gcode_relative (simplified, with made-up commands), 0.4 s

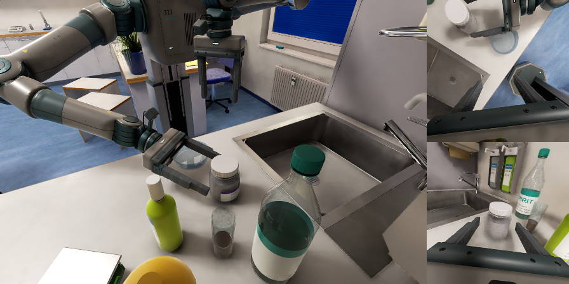R 719 -270 965, 83 50 -26, 51 -86 0, 103. L 551 -122 1075, 0 0 -100, -85 -53 0, 90. Camera 1010 -472 1326, -66 46 -60, 59 81 -2

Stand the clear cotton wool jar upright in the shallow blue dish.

T1 G91 G1 X29.6 Y17.6 Z-2.9 A0.1 B0.0 C0.1 S98.5
